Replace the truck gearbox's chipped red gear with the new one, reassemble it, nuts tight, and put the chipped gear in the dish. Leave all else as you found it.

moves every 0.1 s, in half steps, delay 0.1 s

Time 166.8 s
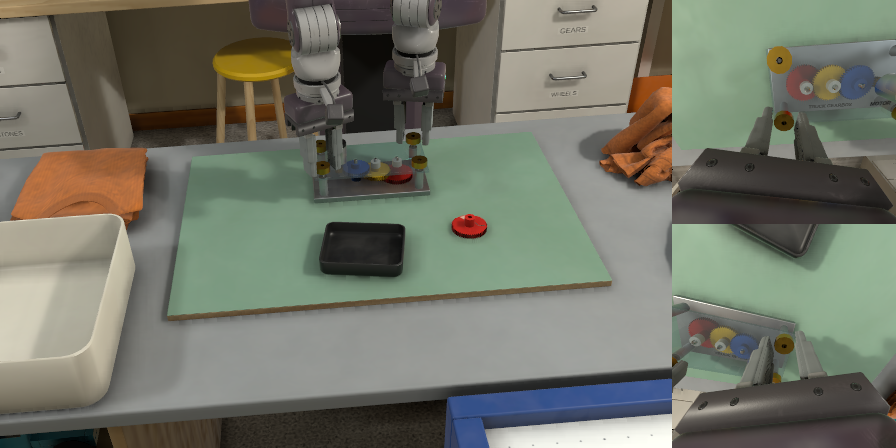C536 R483665514500600499412500452032e474549552 L520665534499600499401499517032e532543559

R499494503500406500500 L501494502500406500500
R499494503500384500500 L501494502500384500500
R501496502500380500500 L501496502500380500500
R501498502502380499500 L501498502502380499500
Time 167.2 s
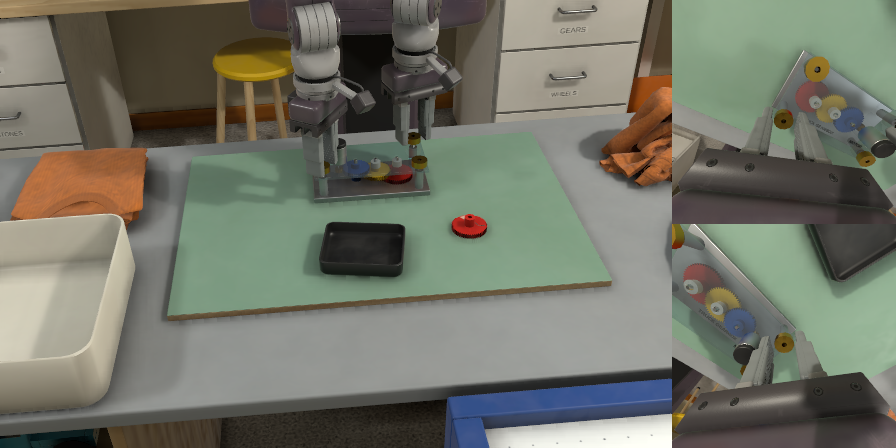C536 R483664514500600499471499404032e474549553 L520664534499600499418499443032e532542559

R500498500502380499500 L501500502502380499500
R500498500500380500500 L499500503500380500500
R501498502499378498500 L499498503500378500500
R499498503500380500500 L501498502500380500500
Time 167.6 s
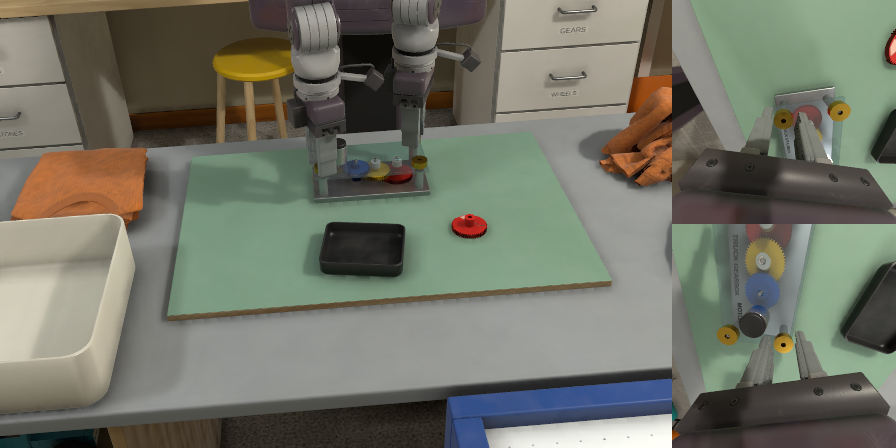C536 R483664514500600499557499418032e473549552 L520664534499600499493499400032e532542559

R499498503500380500500 L501498502500380500500
R501498502500380500500 L501498502500380500500
R501498502500380500500 L501498502500378500500
R501498502500380500500 L501498502500380500500
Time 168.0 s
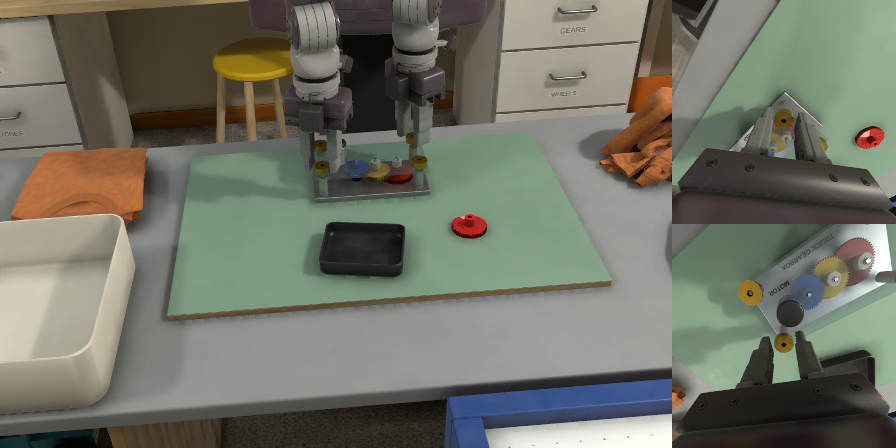C536 R483664514500600499600500493032e473549553 L520664534499600499574500433032e532542559

R501498502500378500500 L499498503500380500500
R499498503500378500500 L499498503500378500500
R499498503500380500500 L501498502500380500500
R500498500500380500500 L501498502500378500500
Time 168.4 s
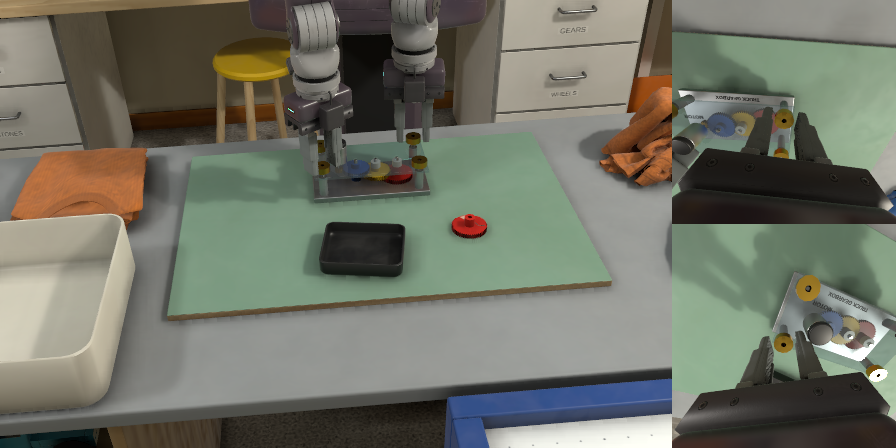C536 R483664514500600500567500574032e473549553 L520664535500600499599500516032e531542559

R500498500500380500500 L500498500500380500500
R501498502500380500500 L500500500500380500500
R501500502500380500500 L501500502500382500500
R501500502500378500500 L499500503500378500500
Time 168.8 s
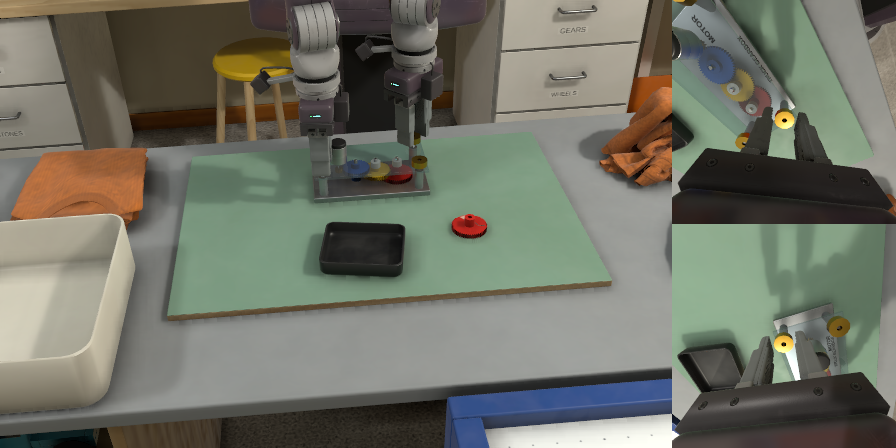C536 R483664514500600500484500599032e473549552 L520664534500600500550500587032e531542559

R499502503500380500500 L499500503498378501500
R499502503500380500500 L501502502498378501500
R500500500499378498500 L501502502500380500500
R500500500499378498500 L501500502500380500500
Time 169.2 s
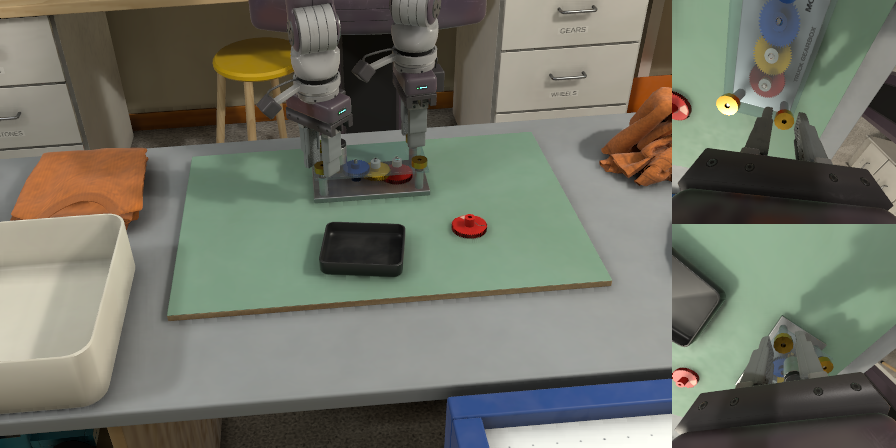C536 R483665514500600500413500549032e473549552 L520664535500600500463500593032e532543558

R501498502500388500487 L499498503500388500487
R501498502498430501500 L499498503500428500500
R501498502497474499500 L501498502500474500500
hold
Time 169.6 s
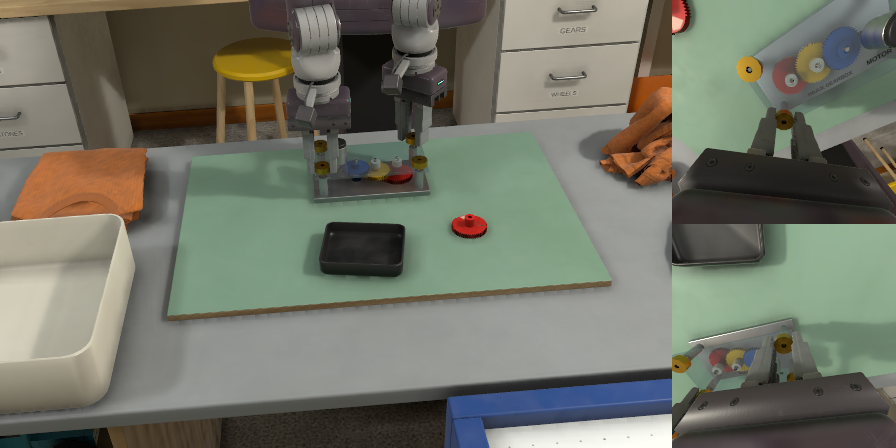C536 R483665514500600499400500497024e474549552 L520664535499600500420500560023e532543558

R501498502500508500500 L501498502500510500500
R501498502500552500500 L501498502500550500500
R501498502500596500500 L501498502500594500500
R501498502500616500500 L501498502498616501500
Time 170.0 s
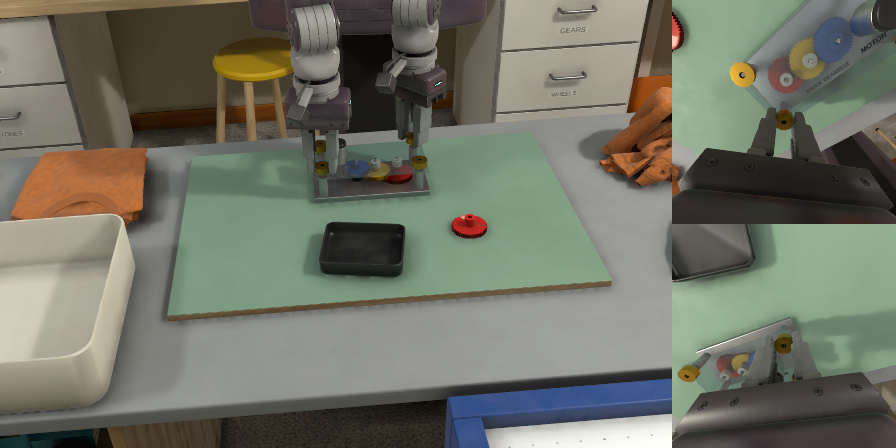C536 R483665514500600499406500533024e474549552 L520664535500600500447500585023e532543558

R501498502500618500500 L501498502498620501500
R501498502500620500500 L501498502500620500500
R501498502500620500500 L501498502500620500500
R501498502500618500500 L501498502500618500500
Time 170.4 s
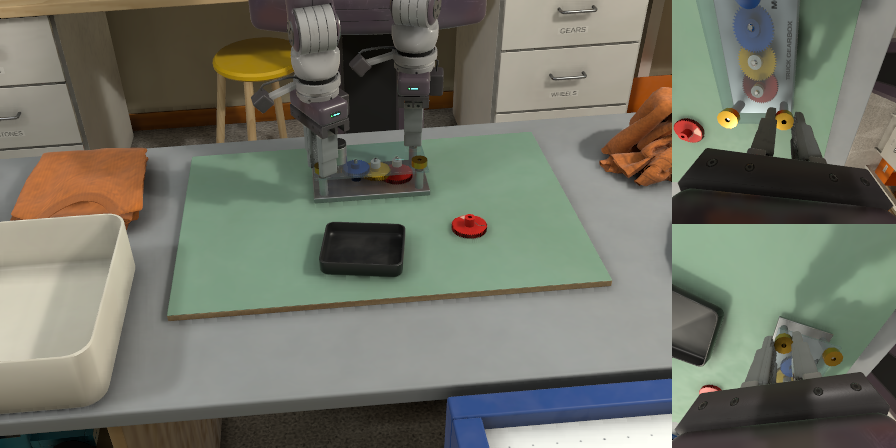C536 R483665514500600499467501594024e474549552 L520664535499600500533501594023e532543559

R501498502500620500500 L501498502500620500500
R501498502500620500500 L501498502500620500500
R501498502500622500500 L500498500500622500500
R501498502500622500500 L500498500500622500500
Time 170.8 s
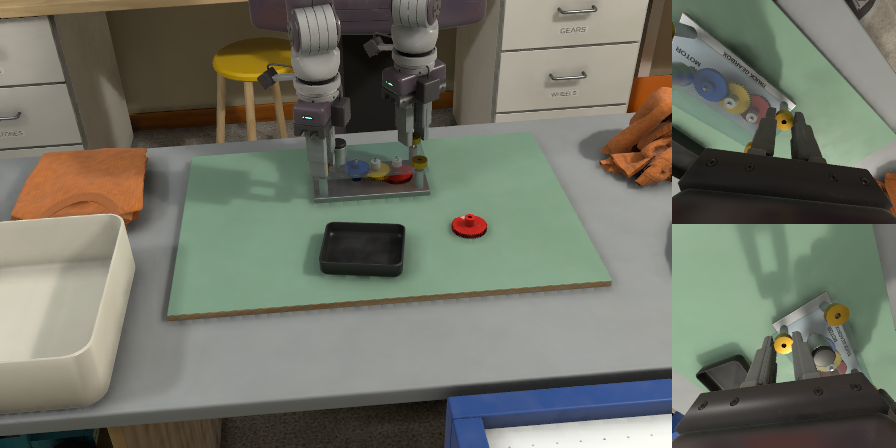C536 R483665514500600500553500585024e474549552 L520664535500600500594500533023e532543559

R501498502500620500500 L500498500498620501500
R501498502500618500500 L500498500498618501500
R501498502500620500500 L500498500500618500500
R501498502500620500500 L500498500500620500500
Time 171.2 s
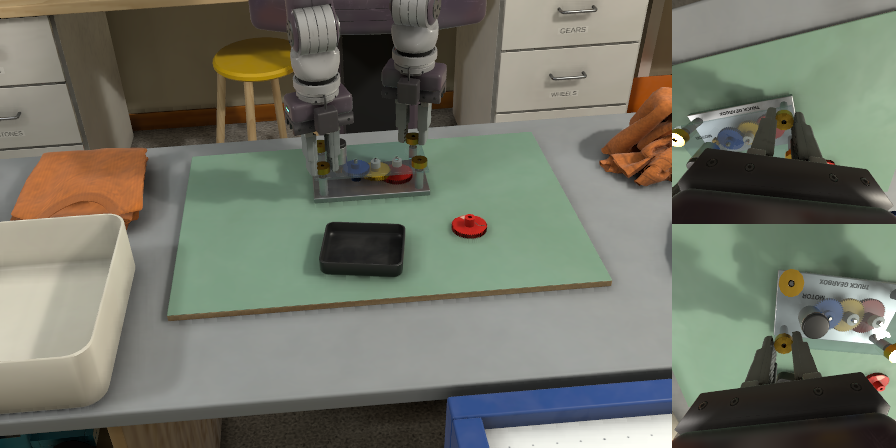C536 R483665514500600500599500512024e473550552 L520664535500600499585500448023e532543559

R501498502500622500500 L500498500500622500500
R501498502500620500500 L500498500500622500500
R501498502500620500500 L500498500500620500500
R501498502500620500500 L499498503500620500500
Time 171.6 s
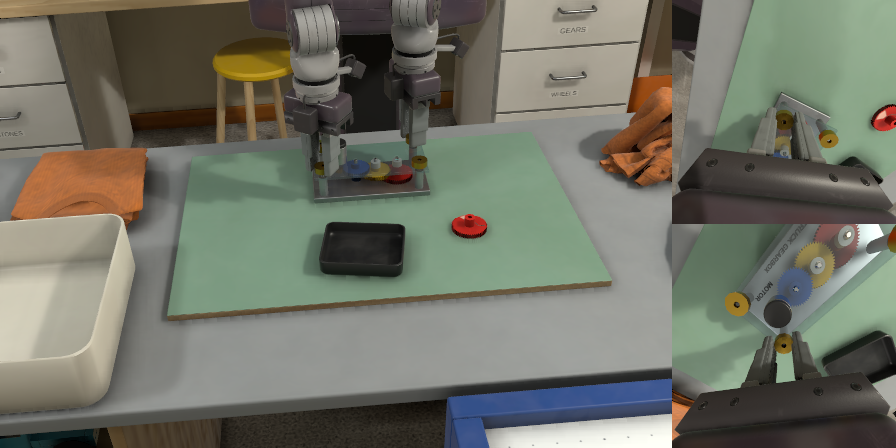C536 R483665514501600500571499430024e473550552 L520665535500600500512500401023e531543559

R501498502500620500500 L499498503500620500500
R501498502500620500500 L499500503500620500500
R501498502500620500500 L499500503500620500500
R501498502500622500500 L499500503500622500500
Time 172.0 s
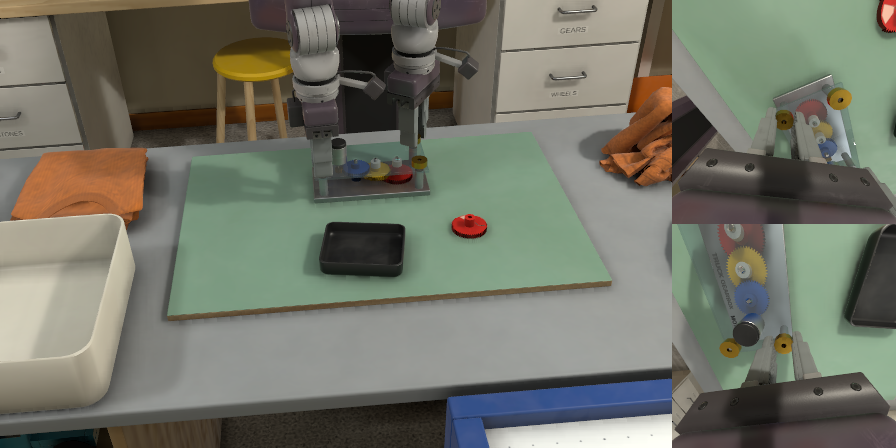C536 R483665514500600500490500400024e473549552 L520665535500600499430499428023e531543558

R501498502500614500510 L501500502500614500510
R501498502500570500508 L501500502500570500509
hold
L499498503
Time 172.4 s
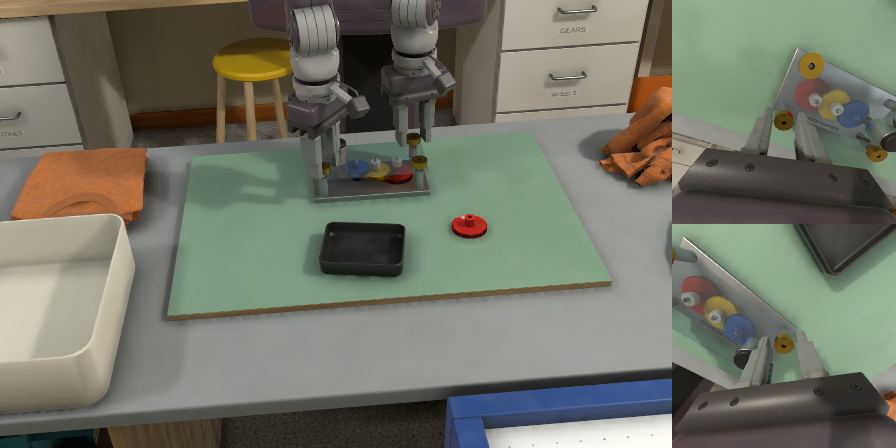C536 R483665514501600500440500420032e473549552 L520665534500600499403500475032e531543558

R501498502498492501500 L499498503500492500500
R501496502498450501500 L501494502500450500500
R499494503500404500500 L501492502500406500500
R499494503500384500500 L501494502500384500500
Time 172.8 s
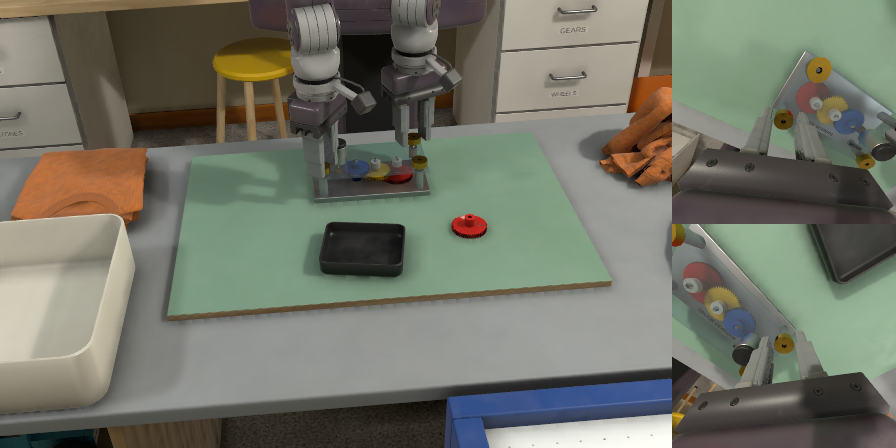C536 R483664514500600499472499404032e473549553 L520664534500600499418499443032e531542559

R501496502500380500500 L501498502500378500500
R501498502500382500500 L501500502500380500500
R500498500500382500500 L501498502500382500500
R500498500500378500500 L499498503500380500500
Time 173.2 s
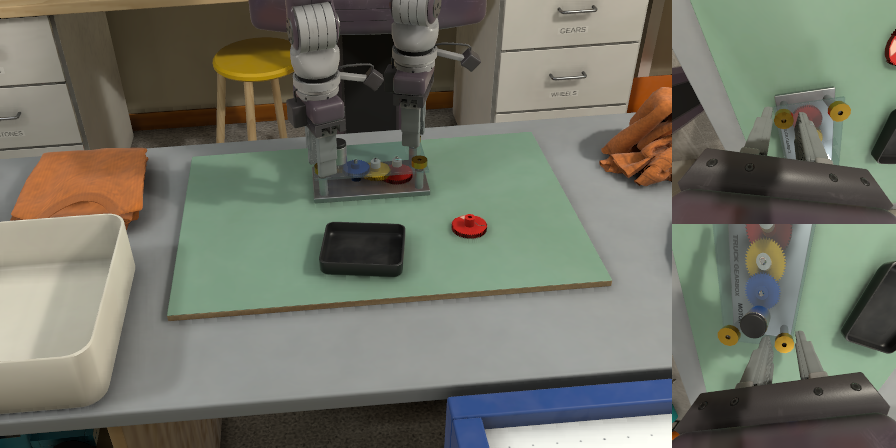C536 R483664514500600499557499418032e473549553 L520664534500600499494499400032e532542559

R501498502500380500500 L499498503500380500500
R499498503500382500500 L501498502500380500500
R499498503500380500500 L501498502500380500500
R501498502500380500500e502498495 L500498500500380500500
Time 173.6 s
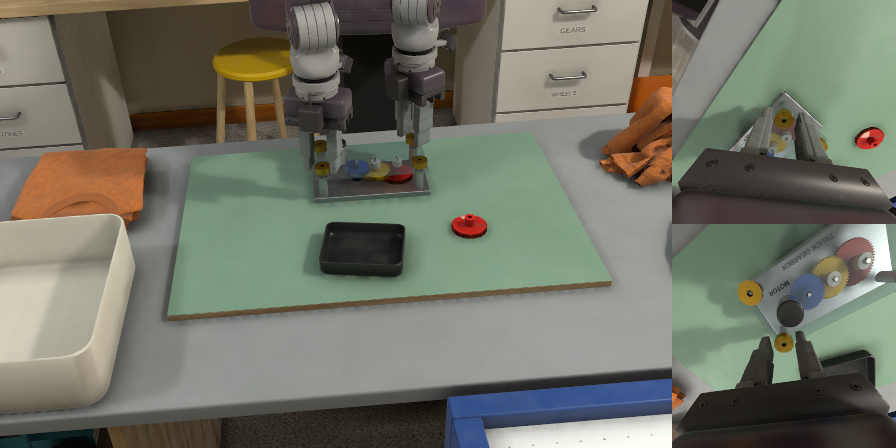C536 R483664514501600499600499494032e473549553 L520664535500600499574500433032e532542559

R501498502500380500500 L498498501500380500500
R501498502500378500500 L501500502500380500500
R499500503500380500500 L501500504500380500500
R501498502500380500500 L501498502500380500500
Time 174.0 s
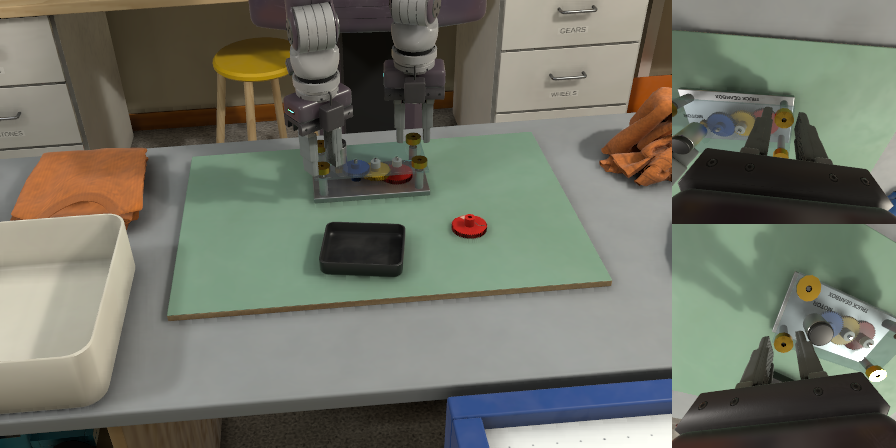C536 R483664514501600500567500574032e473549552 L520664534500600499599500516032e531542558

R501498502500380500500 L499498503500380500500
R500498500500382500500 L499498503500382500500
R498498501498380501500 L501498502500380500500
R499500503498378501500 L501500502500378500500
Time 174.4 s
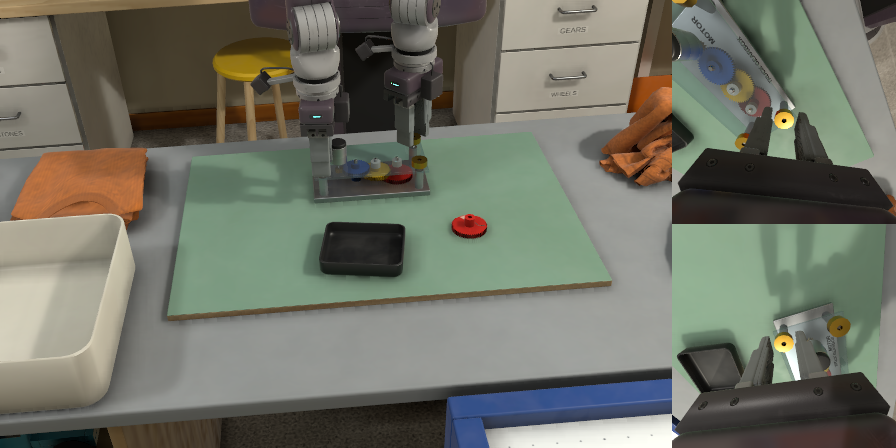C536 R483664514500600500484500599032e473549552 L520664534500600500549500587032e531542558

R501502502500380500500 L501502502500380500500
R501502502500380500500 L501502502500380500500
R501500502500380500500 L500500500500380500500
R499498503500380500500 L499500503499380498500e501502504
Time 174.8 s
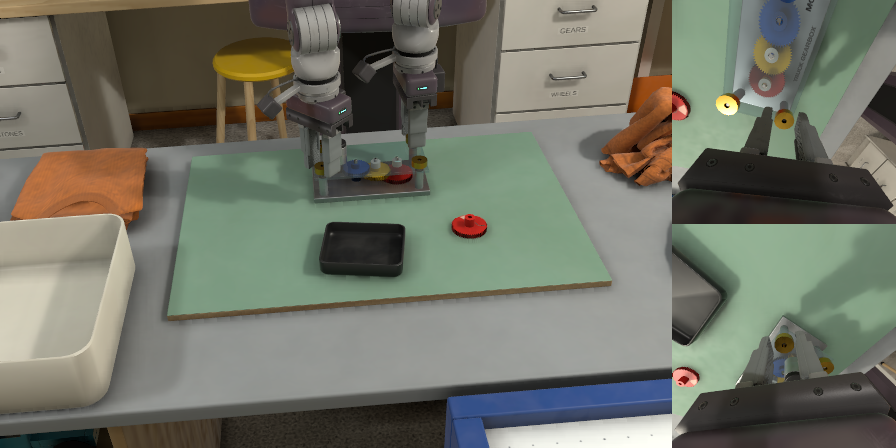C536 R483665514500600500413500548032e474549552 L520664534499600500462500592032e531542558

R499498503500390500500 L499498503499390498500
R501498502500430500500 L499498503498432501500
L500498500498476501500
hold
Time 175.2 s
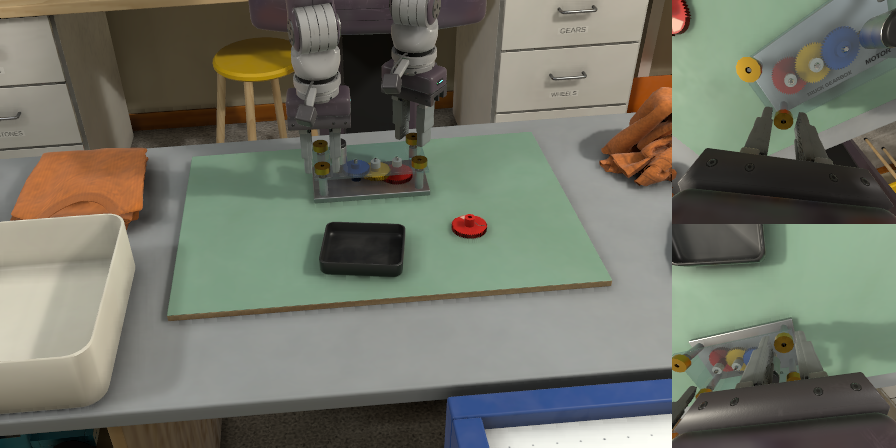C536 R483665514500600499400500497032e474549552 L520664535499600499420500560032e531542558

L501498502500500500500
hold
hold
R499498503500500500487 L501498502500500500487
hold
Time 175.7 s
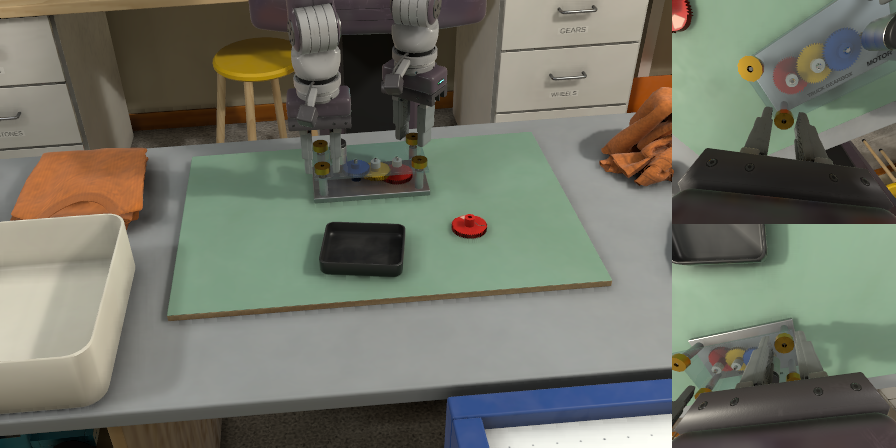C536 R483665514500600499400500498032e474549552 L520664535499600499420500560032e531542558

hold
hold
R501498502500508500494 L500500500500508500500
R501498502500550500500 L500500500500550500494
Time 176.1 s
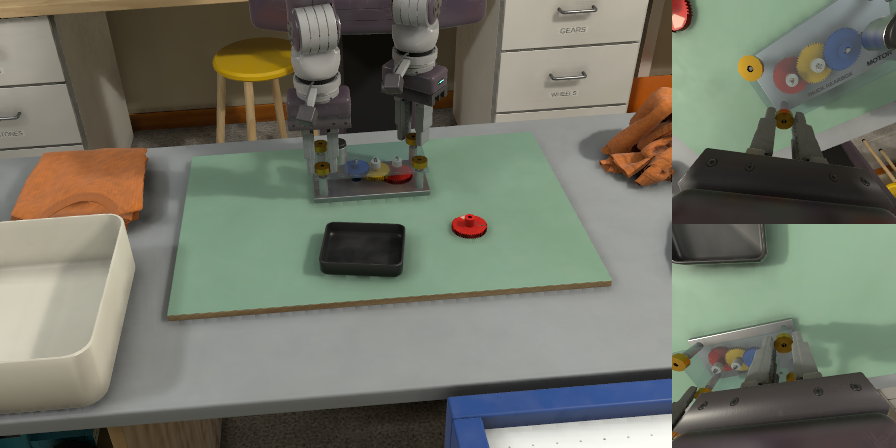C536 R483665514500600499400500498025e474549552 L520664535499600499421500561025e531542558

R501498502500594500500 L500500500500594500500
R501498502500614500500 L500500500500616500500
R501498502500618500500 L499500503500620500500
R501498502500620500500 L499500503500622500500
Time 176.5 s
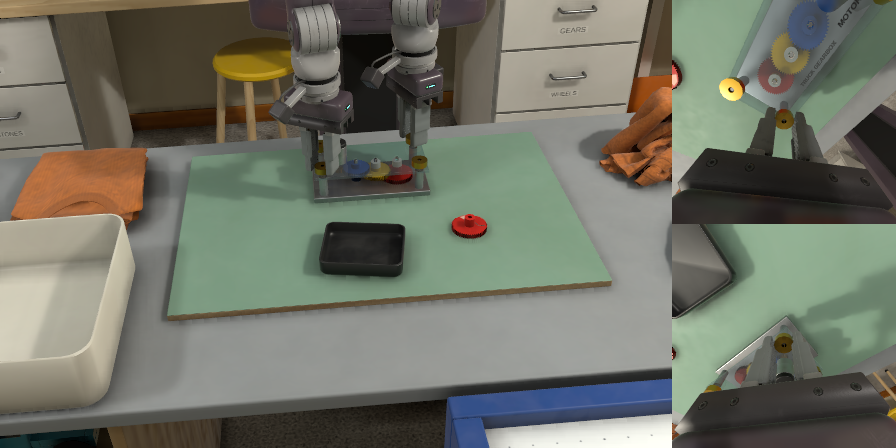C536 R483665514500600500421500562025e474549552 L520664535500600500477500597025e531542558

R501498502500622500500 L499500503500622500500
R501498502500622500500 L499500503500622500500
R501500502500620500500 L499500503500620500500
R501500502500622500500 L501500502500622500500
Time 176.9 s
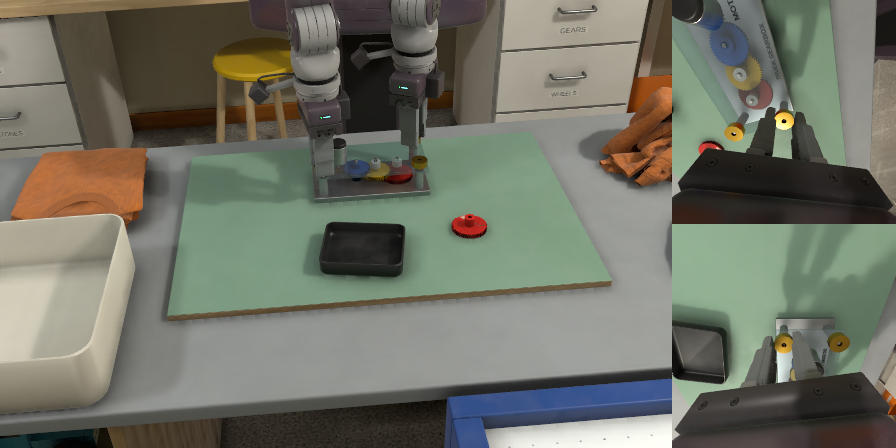C536 R483665514500600500500500600025e473549552 L520664535500600499562501579025e531542558

R501500502500620500500 L501500502500620500500
R501500502500620500500 L501500502500622500500
R501500502500620500500 L501500502500622500500
R501500502500620500500 L501500502500620500500
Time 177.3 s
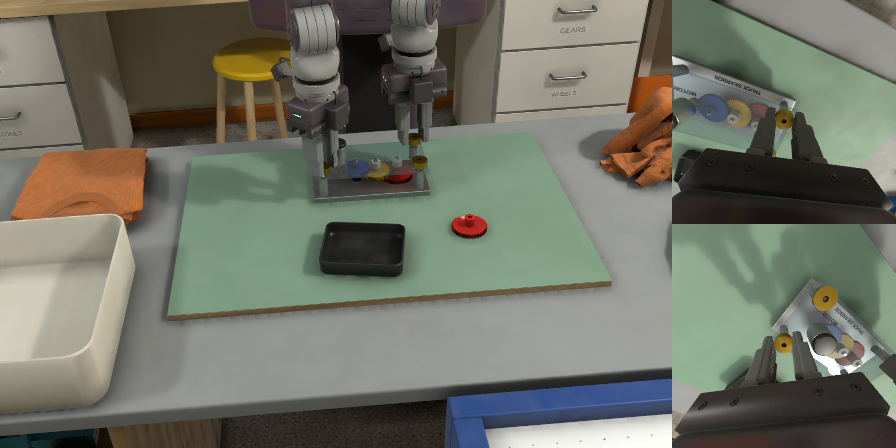C536 R483665514501600500577500563025e473549552 L520664534500600499600500501025e531542558

R501500502500622500500 L501500502500622500500
R501500502500622500500 L501500502500622500500
R501500502501620502500 L501500502500620500500
R501500502501620502500 L501500502500620500500
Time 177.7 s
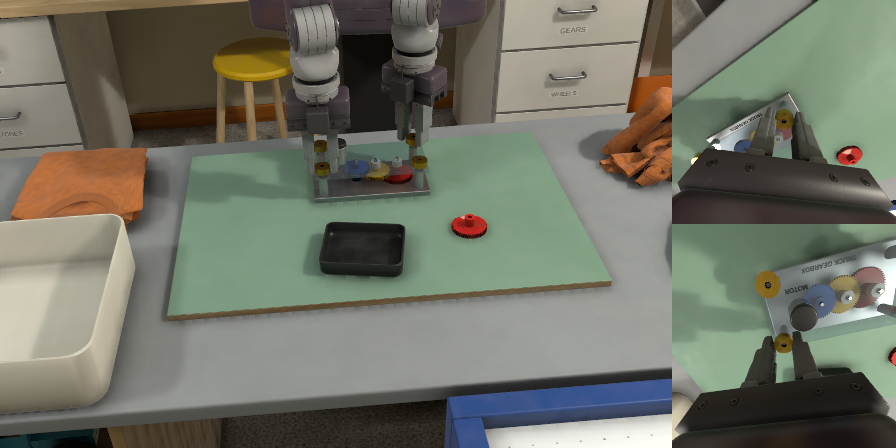C536 R483665514501600499598499478025e473549552 L520664535499600499562500422025e531542558

R501500502500620500500 L501500502500618500500
R501500502500620500500 L501500502500620500500
R501500502500620500500 L501500502500622500500
R501500502500620500500 L501500502500620500500
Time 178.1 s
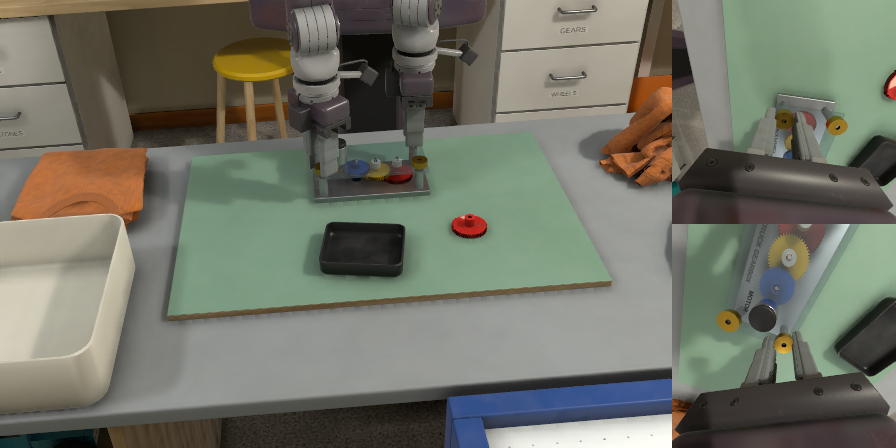C536 R483665514500600500544500410025e473549552 L520664535499600499479499402025e531542558

R501500502500620500500 L501500502500620500500
R501500502500620500500 L501500502500620500500
R501500502500622500500 L501500502500622500500
R501500502500620500500 L501500502500620500500
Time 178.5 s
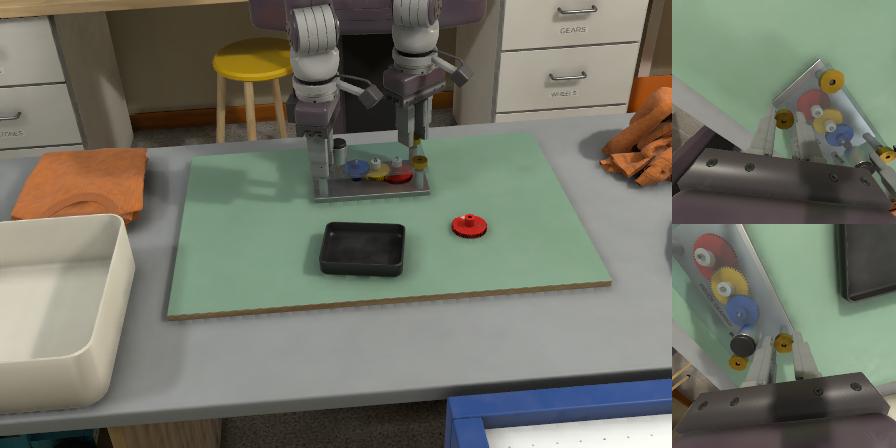C536 R483665514501600500458500409025e473549552 L520664535499600500410499455025e532543558

R501500502500614500510 L501500502500614500510
R501500502501572502507 L500500500498572501507
hold
hold
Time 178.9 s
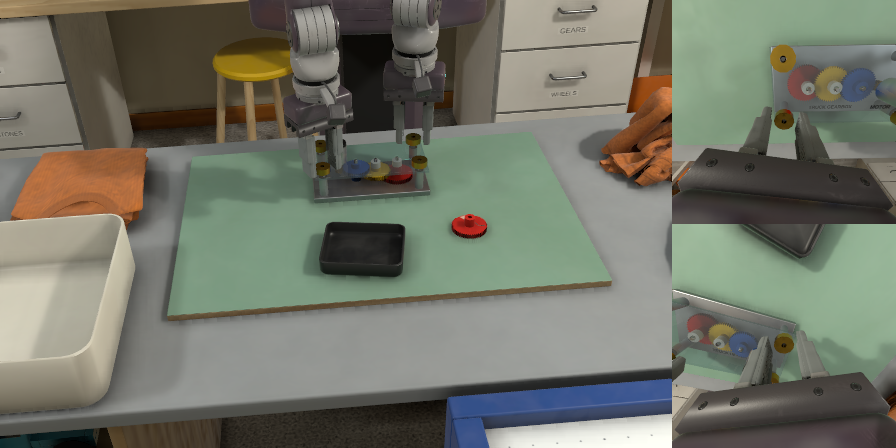C536 R483665514500600500411500454032e474550552 L520665534499600499402499520032e532543558

R501496502498492501500 L499498503500492500500
R501494502499450498500 L499496503500450500500
R501494502499404498500 L501492502500404500500
R498494501500382500500 L501494502500382500500
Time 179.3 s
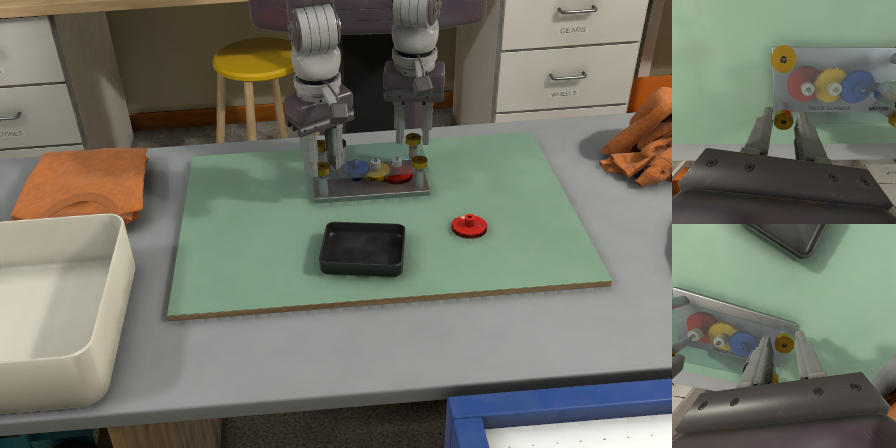C536 R483665514501600500426500433032e473549552 L520664534499600499400499494032e532542559

R499496503500382500500 L501498502500382500500
R501498502500380500500 L501498502502380499500
R500498500500380500500 L501498502502380499500
R500498500500380500500 L498498501500380500500
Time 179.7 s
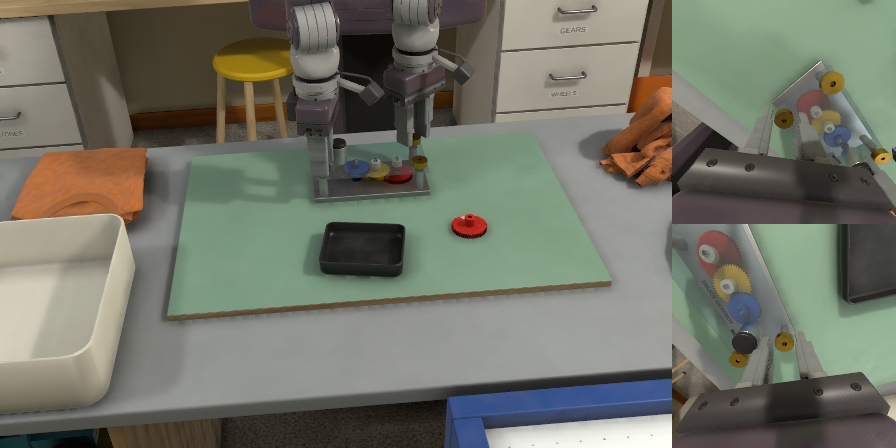C536 R483664514500600499505499400032e473549553 L520664535499600500442499419032e532542558

R501498502500380500500 L498498501500380500500
R501498502500378500500 L501498502500378500500
R501498502500380500500 L501498502500378500500
R501498502500380500500 L501498502500380500500
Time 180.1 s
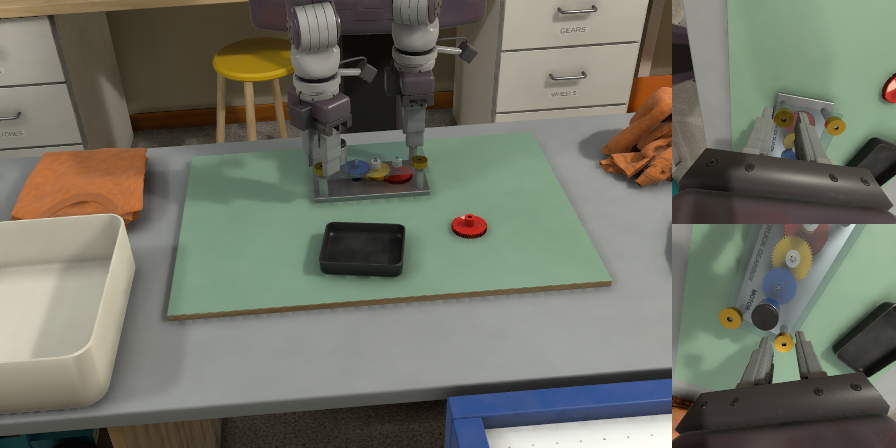C536 R483664514500600499581499441032e473549553 L520664535499600499527500404032e532542559

R499498503500378500500 L501498502500380500500
R499498503500378500500 L501498502500378500500
R501498502500380500500 L499498503500378500500
R501498502500380500500 L499500503500380500500
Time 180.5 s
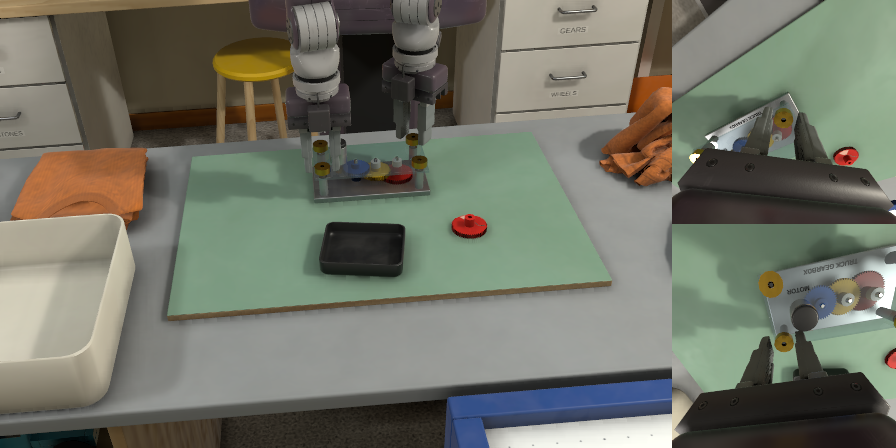C536 R483664514500600499596500527032e473549553 L520664534499600499592500461032e531542559

R501498502500380500500 L501500502500380500500
R498498501500380500500 L500498500500380500500
R498500501500378500500 L500498500500378500500
R501500502500380500500 L499500503500380500500
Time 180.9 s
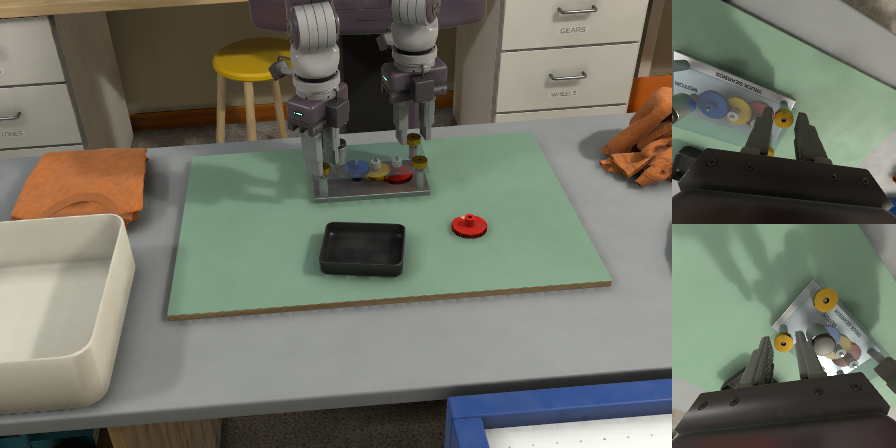C536 R483664514501600500539500592032e473549553 L520664534500600499588500547032e531542558

R501502502500378500500 L499502503500380500500
R501502502500380500500 L501502502500380500500
R499502503500382500500 L501502502500380500500
R501500502500380500500 L501500502498380501500
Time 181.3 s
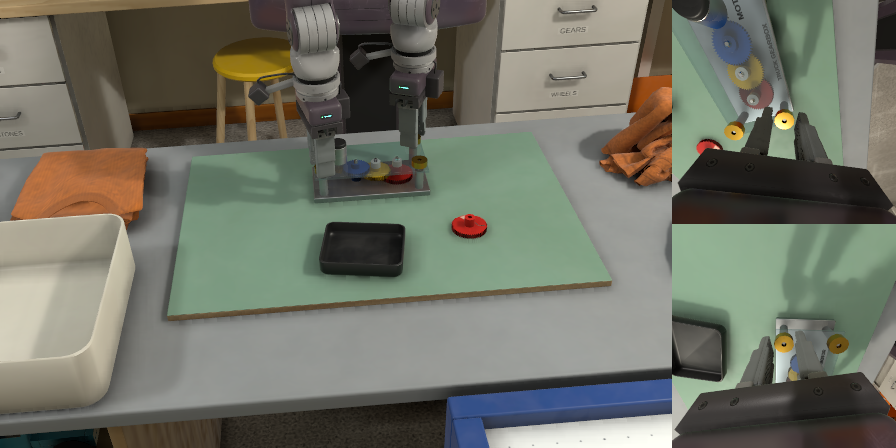C536 R483665514500600500452500588032e473549552 L520664534500600500517500598032e531543558

R501498502498388501478 L501498502498388501478
R501498502498430501500 L501498502500430500500
R499498503500474500500 L501498502500474500500
hold
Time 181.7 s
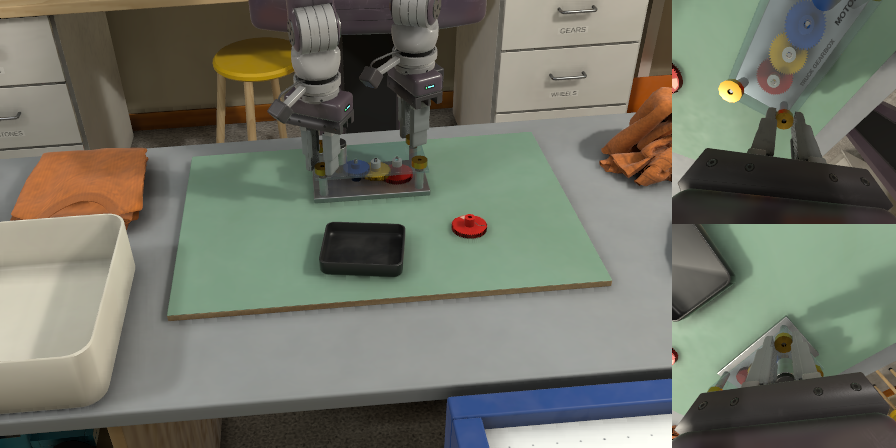C536 R483665514500600499409500542023e474549552 L520664534500600500455500589023e531542558

R501498502500508500500 L499498503500508500500
R501498502500550500500 L499498503500550500500
R501498502500594500500 L501498502500596500500
R501498502500616500500 L501498502500618500500
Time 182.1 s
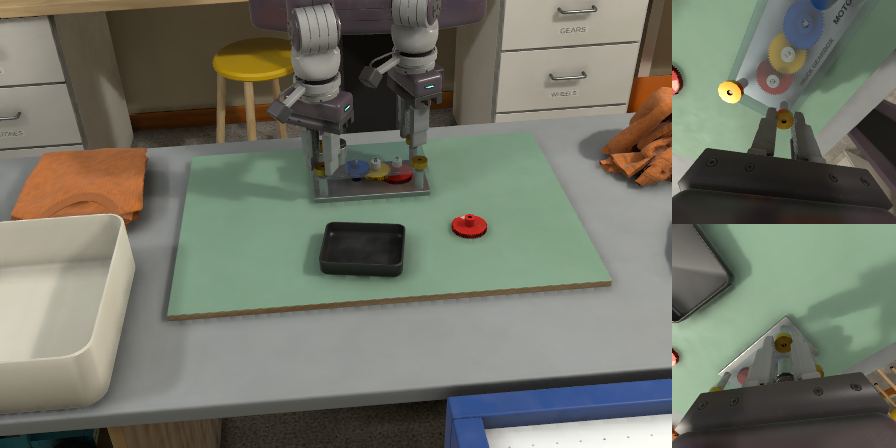C536 R483665514500600500422500562023e474549552 L520664534500600499478500598023e531542558

R501498502500620500500 L501498502500618500500
R499498503500622500500 L501498502500620500500
R499498503500620500500 L501498502500620500500
R499498503500620500500 L501498502500622500500
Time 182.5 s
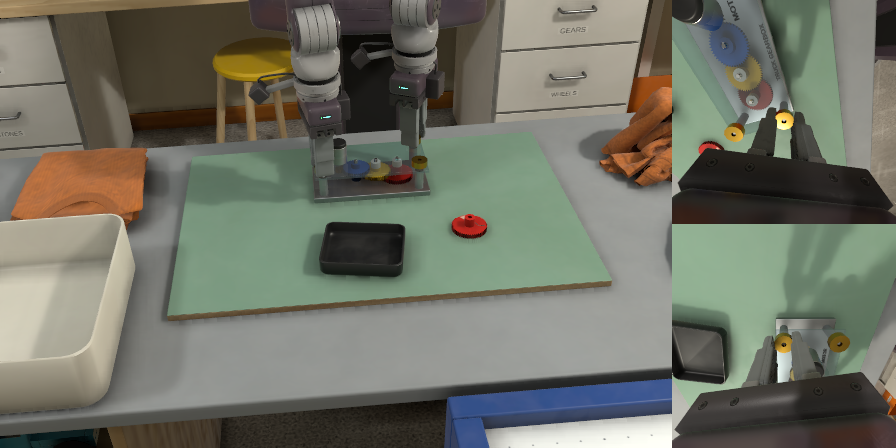C536 R483665514500600500500500600023e473549552 L520664535500600499562501578023e531542558

R499498503500620500500 L501498502500620500500
R499498503500620500500 L501498502500618500500
R499498503500620500500 L501498502500620500500
R501498502500620500500 L501498502500622500500
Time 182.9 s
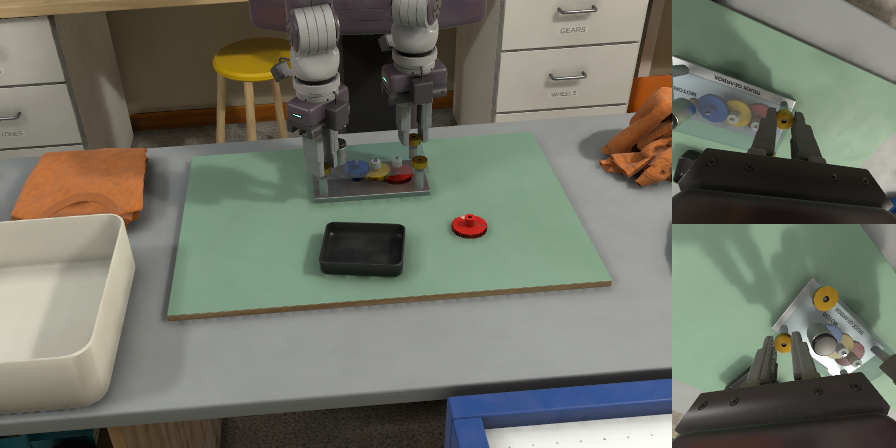C536 R483665514501600500578500563023e473549552 L520664535500600499600500501023e531542558

R501498502500620500500 L499498503500620500500
R501498502500622500500 L499498503500622500500
R501498502500622500500 L499498503500622500500
R501498502500622500500 L499498503500622500500
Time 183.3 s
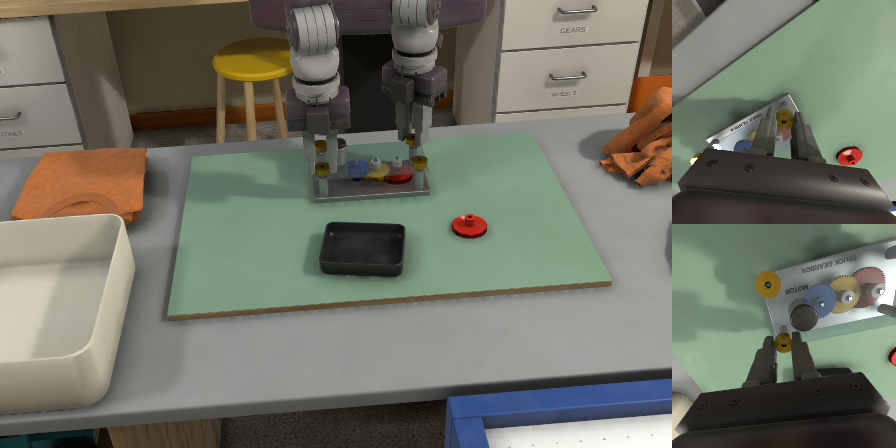C536 R483665514501600499598499479023e473549552 L520664535500600499563500422023e531542558

R501498502500616500500 L499498503500616500500
R501498502500586500500 L499498503500586500500
R501498502500558500500 L499498503500558500500
R501498502500544500500 L499498503500544500500
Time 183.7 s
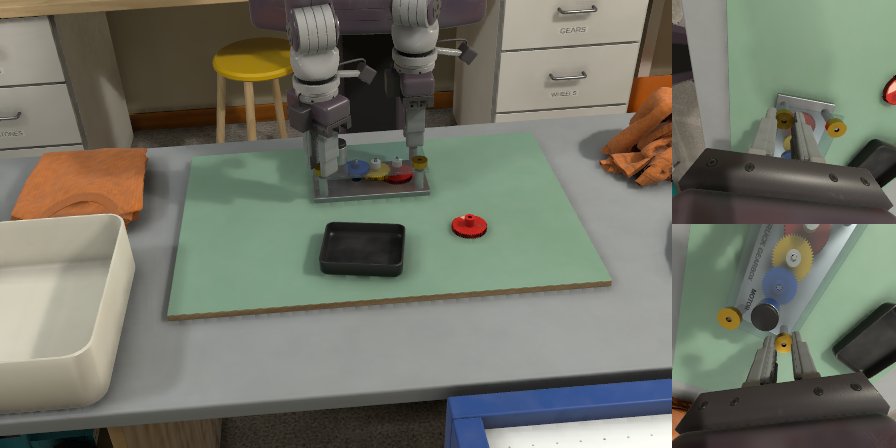C536 R483665514501600499559499419023e473549552 L520665534500600499496499400023e531542558

R501498502500494500500 L501498502500492500500
L501498502500476500500
hold
hold
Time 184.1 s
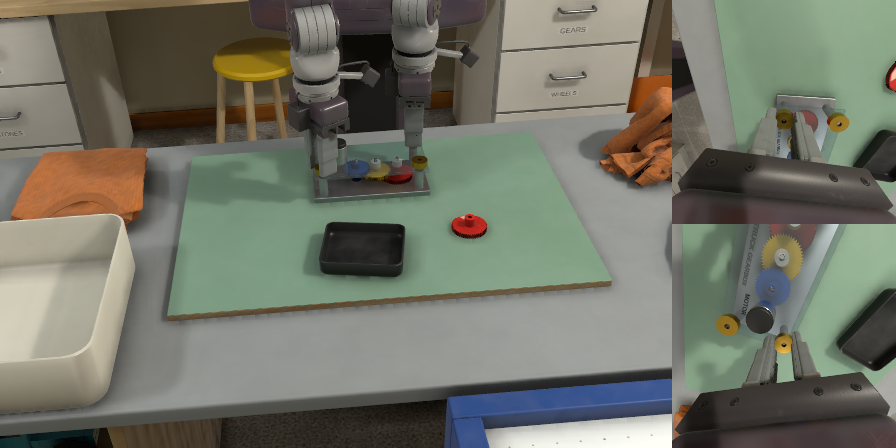C536 R483665514500600499557499418023e473549552 L520665534500600499494499400023e531542558

hold
R499498503500504500500 L501498502500506500500
R499498503500512500500 L501498502500516500500
R501498502500518500500 L501498502500522500500
R501498502500520500500 L501498502500522500500
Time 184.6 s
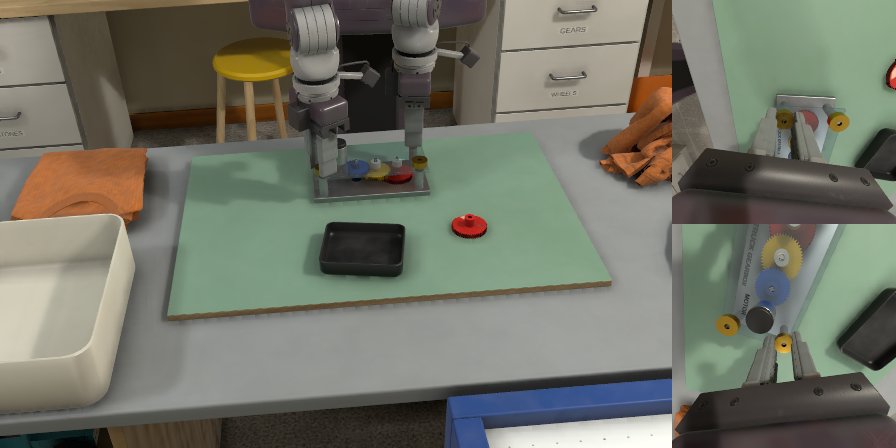C536 R483665514501600499554499416023e473549552 L520665534499600499488499401023e531542558

hold
hold
hold
R501498502500504500510 L499498503500504500510
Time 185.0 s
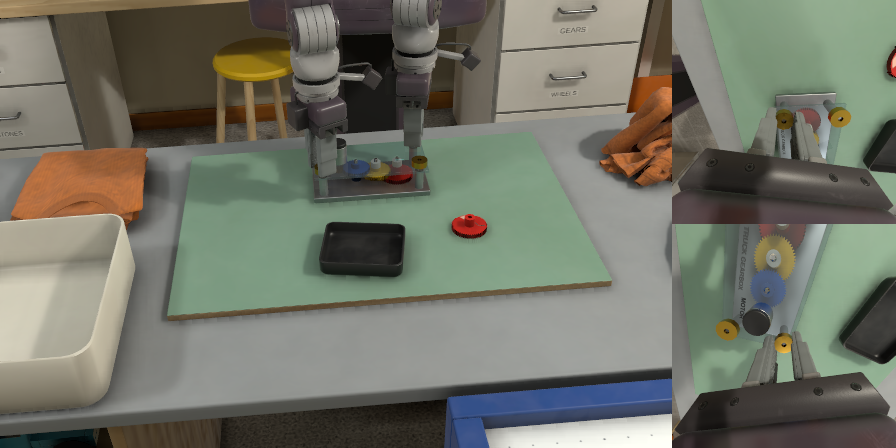C536 R483665514500600499548499412023e473549552 L520665534499600499481499402023e531542558

R501498502500504500509 L499498503500504500505
hold
hold
R498494501500498500500 L501492502500496500500
